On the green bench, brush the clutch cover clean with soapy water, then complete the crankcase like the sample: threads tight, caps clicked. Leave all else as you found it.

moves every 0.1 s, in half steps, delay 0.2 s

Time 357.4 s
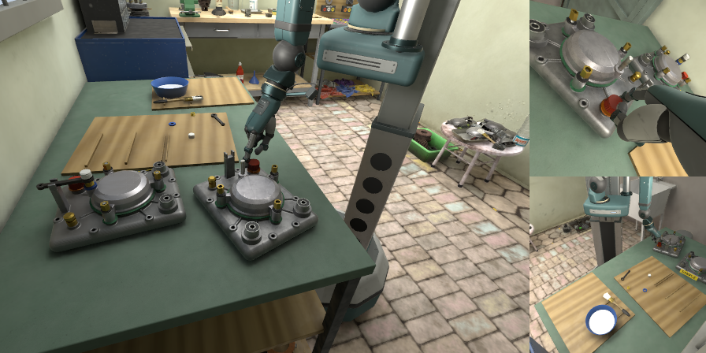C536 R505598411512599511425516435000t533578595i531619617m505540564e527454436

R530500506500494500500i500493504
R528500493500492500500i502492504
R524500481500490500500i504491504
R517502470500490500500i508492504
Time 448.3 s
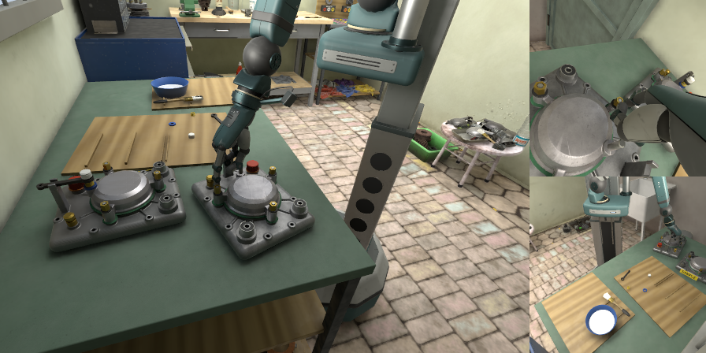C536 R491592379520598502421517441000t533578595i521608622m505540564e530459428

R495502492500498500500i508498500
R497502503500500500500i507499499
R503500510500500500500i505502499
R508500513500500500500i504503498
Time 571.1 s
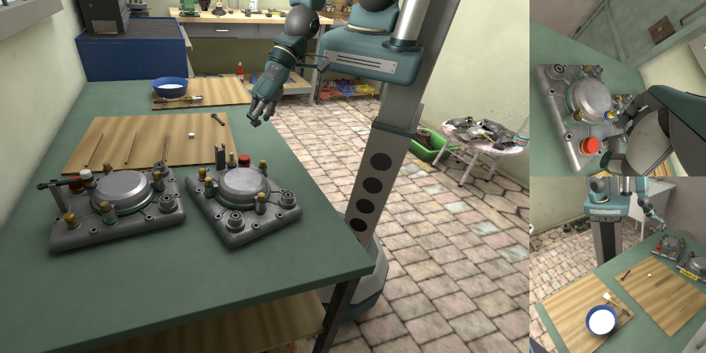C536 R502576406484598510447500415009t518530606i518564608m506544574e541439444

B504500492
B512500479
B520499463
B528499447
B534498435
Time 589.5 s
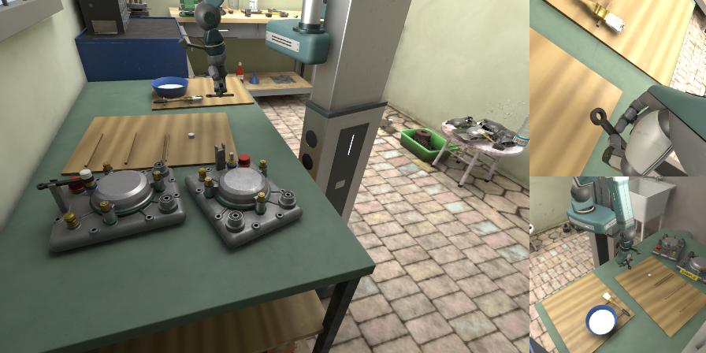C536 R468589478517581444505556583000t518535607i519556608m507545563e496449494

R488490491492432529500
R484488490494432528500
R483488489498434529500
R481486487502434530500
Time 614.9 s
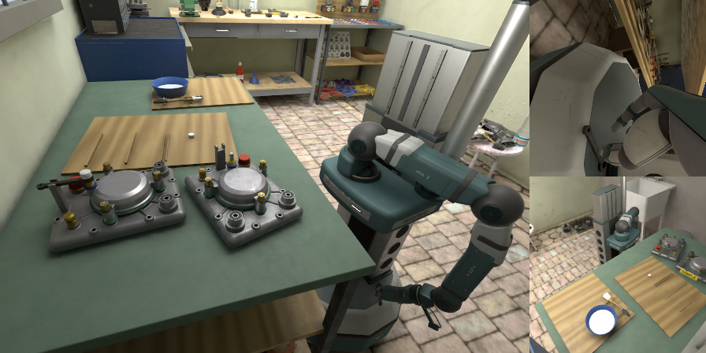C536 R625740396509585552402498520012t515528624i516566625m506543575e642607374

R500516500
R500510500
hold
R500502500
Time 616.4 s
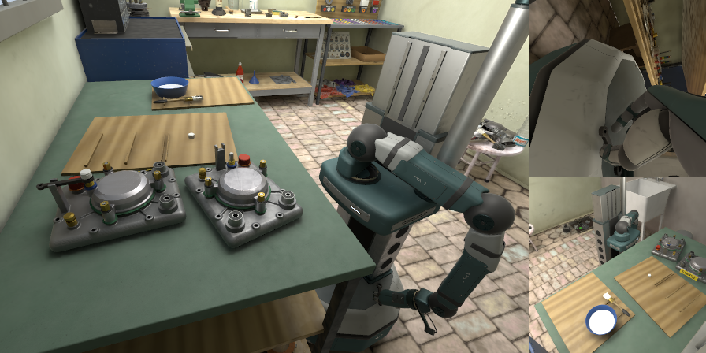C536 R625747397508585552402497520012t515528624i516566625m506543575e642613375

Rt500504500i500496500
Rt500503500i500496500
Rt499503500i500495500
Rt500504500i501495500
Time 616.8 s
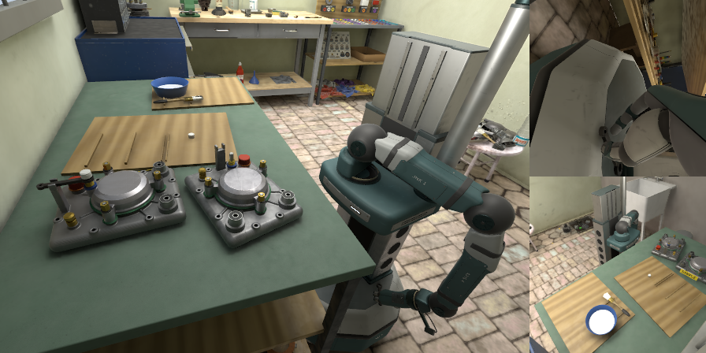C536 R625747397508585552402497520004t515533624i516561625m506543575e642613375

Rt500504500i501495500
Rt500504500i501495500
Rt500504500i499500500
Rt500501500i500499499
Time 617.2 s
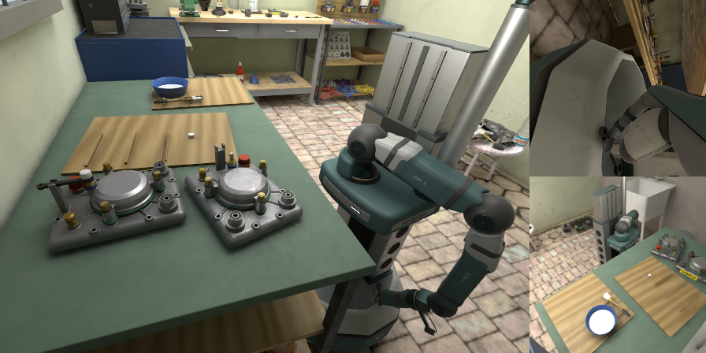C536 R625747397508585552402497520000t515537624i516556626m506543575e642613375

Rt501503499i501494498m500500499
Rt501505498i502492498m500500497
hold
Ri501494498m500500497
Rm500500497
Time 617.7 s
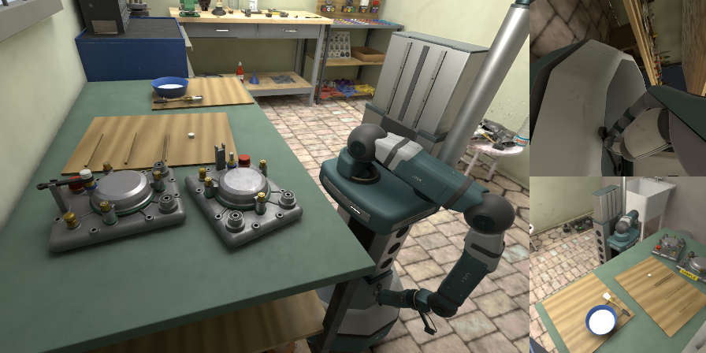C536 R625747397508585552402497520000t515540624i517553625m506544573e642613375

Rm500500497
Rm500500497
R497502497500502500500m500500497
R493502495500504500500m500500497
R485502495500508500500m500500497
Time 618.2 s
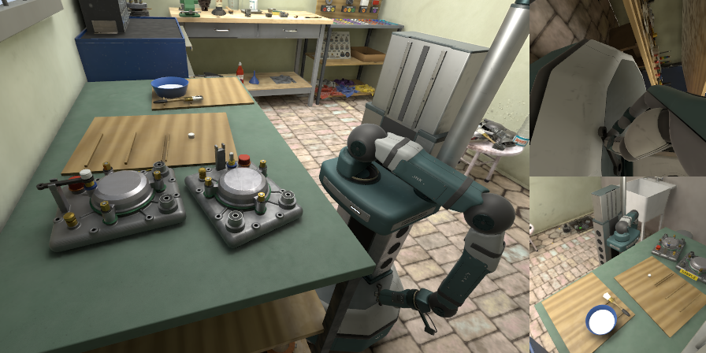C536 R625747397508585552402497520000t515540624i517552625m506544569e642613375

R479502493500510500500m500501498
R476500491500512500500
R474500491500512500500
R474500491500514500500
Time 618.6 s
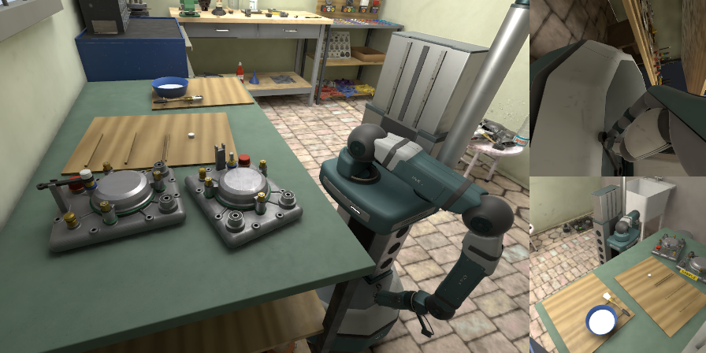C536 R622747395511585551403497525000t514539624i517551625m506544565e639613372

R474502491500514500500
R476502491500514500500
R475500493499514502500
R476500491499514502500
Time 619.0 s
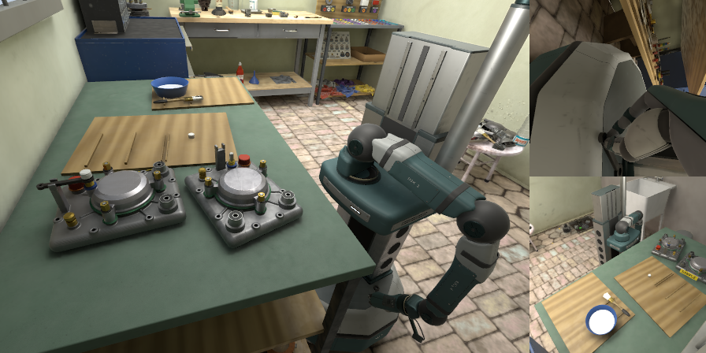C536 R617747393516585550406497534000t515539624i517551625m506545565e632613367

R476500491500514500500
R479502493500512500500
R483502494500510500500
R491500497
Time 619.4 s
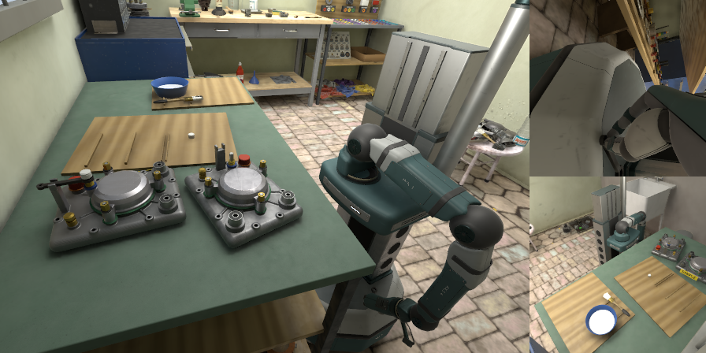C536 R612747391521585548410497544000t514539624i517551625m506545565e625613362

hold
hold
hold
hold
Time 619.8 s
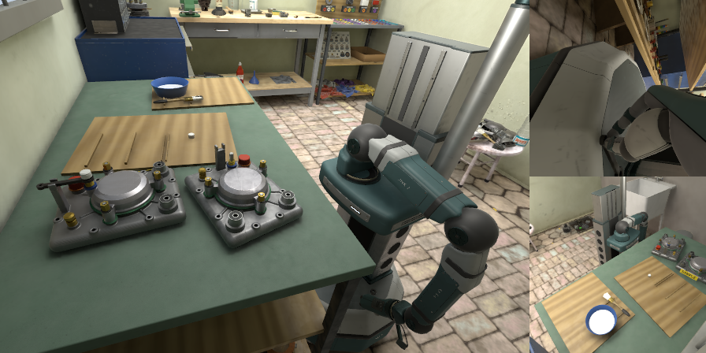C536 R610747390523585547412497548000t515539624i517551625m506545565e622613360

R494502498500504500500
R487502495500508500500
R481500493500512500500
R479500494500512500500
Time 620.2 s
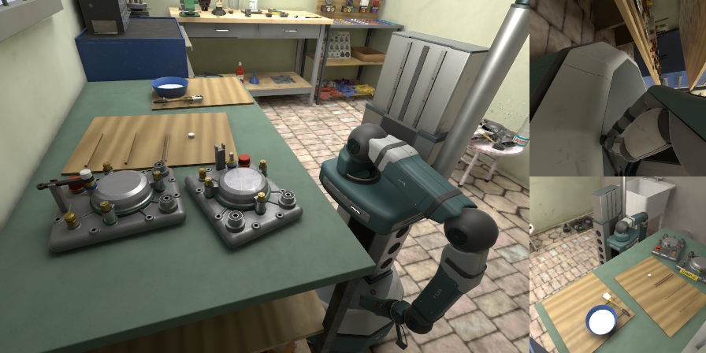C536 R609747390523585547413497549000t514539624i517551625m506545565e621613360

R479498494500512500500
R482492496499510502500
R494482500494508504500
R507472509490504511500
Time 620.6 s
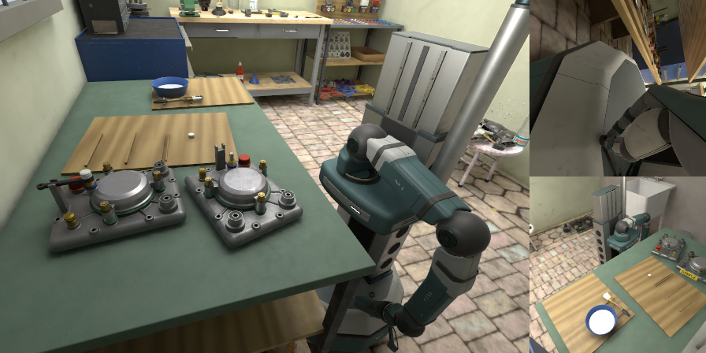C536 R605746388527585545417497556000t515539624i517551625m506545565e615613357

R521472518481502519500
R530476528475504523500
R533478533470504523500
R533480533468506523500
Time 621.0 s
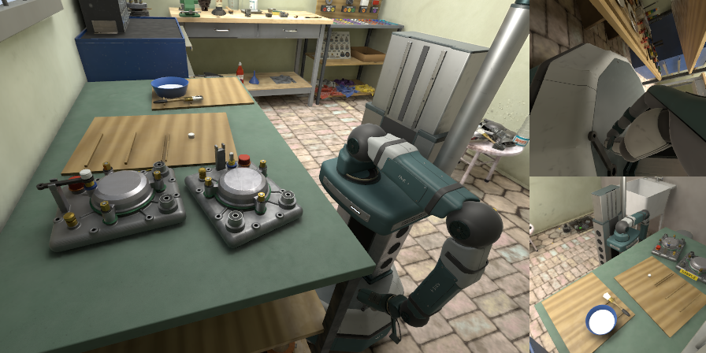C536 R607742391520591535420495559000t515540624i517551625m506545565e619606358

R528482527470506517500
R522486523476506513500t501502500i500499500m500500501
R512492513485504505500m500500502
Rm500499502
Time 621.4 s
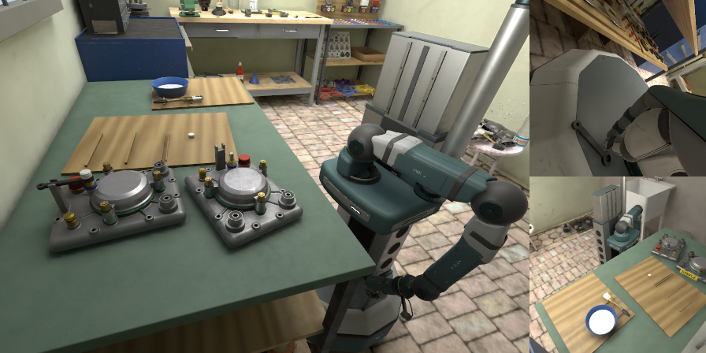C536 R613738396507599514423497563000t515540624i517551625m506545565e636599368

Ri500497499m500499502
Rt500503499
Ri500498499m500500501
Rt500494502i499509502m500500505
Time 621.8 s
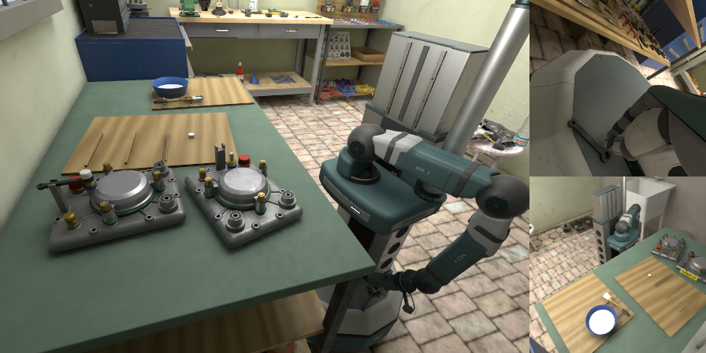C536 R614738397506599509423499564000t515540624i517552625m506544567e639597372

Rt499474503i498539501m499508524
Rt501448497i499562492m497539545
Rt500440487i504567479m496576537
Rt499452483i507542481m497577515
Rt500470483m502550496
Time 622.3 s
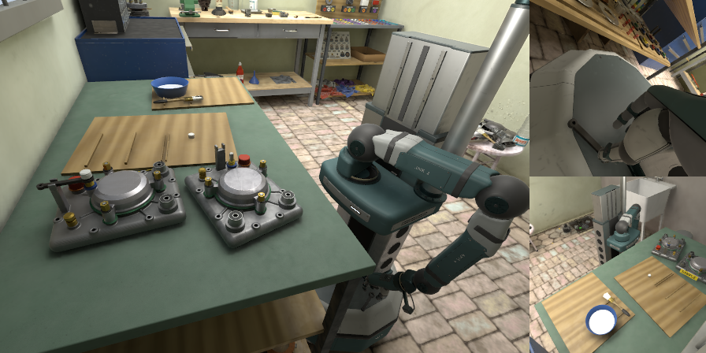C536 R614738397506599510423498564038t515516627i514587627m505551594e639597371

Ri503505496
Rm502507496
R500502500t501502502i500494505m501496505
R499514502t500512509i500488509m500490509
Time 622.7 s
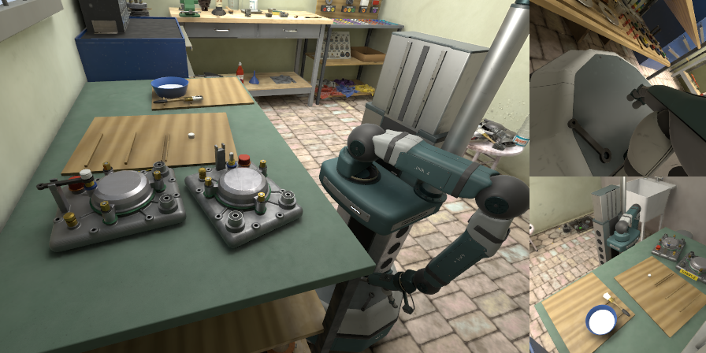C536 R614738397506599510423498564096t515466609i521629608m504627610e639597371

R499528502501500503500i500489509m500489509
R497538501501502503500t500504503i500499500m500500499
R497540501t500497498i500497502m500497502
R497534501t500497499
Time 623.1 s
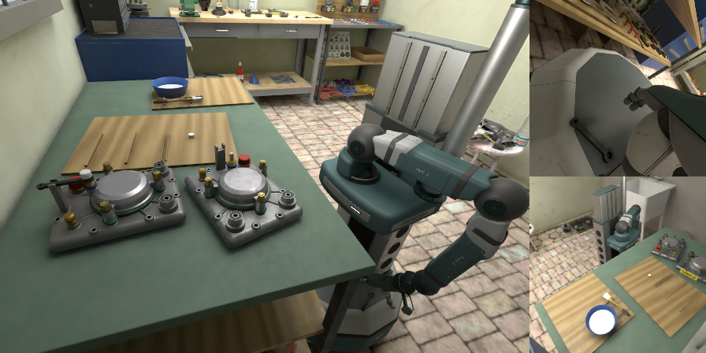C536 R614740397506599510423498564096t515473614i521619615m504620617e639600371

R500524500t500501500i500497503
R500512500t500502501m500499501
Rt500504502
Rt500503502i500497502m500498501
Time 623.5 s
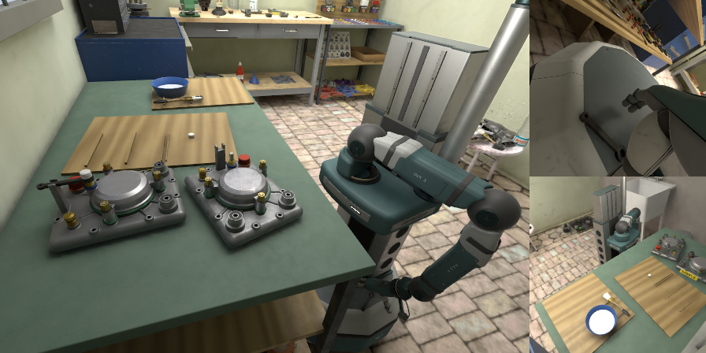C536 R613747397505599510424497565096t515473615i521617617m504617619e639608371

Rt500509504i500493503m500496501
Rt500502501i500494503m500495503
R500500500t500503502i500496503m500496503
Ri500498502m500497503
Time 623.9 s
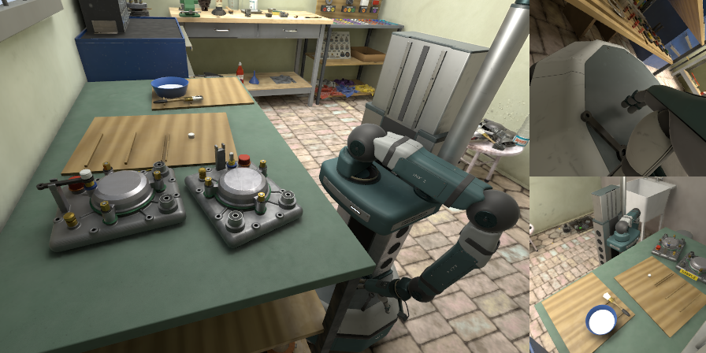C536 R613748397505599510424497565096t515478617i521614619m504616619e639608371

Rt500502502i500496503m500496503
Rt500502502i500494503m500495503
Rt500505503i500494503m500494502
Rt500506503i500494502m500494501
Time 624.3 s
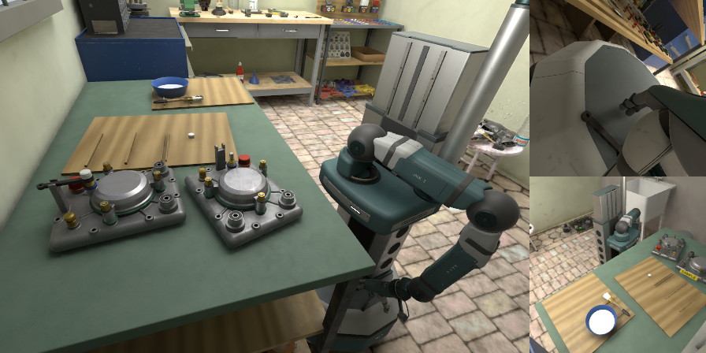C536 R613748397505599510424497565096t515481619i521610622m504611623e639608371

Rt500507503m500495500
Rt500506502i500494500m500494500
Rt500505502i500494500m500494500
Rt500504501i500495500m500494500
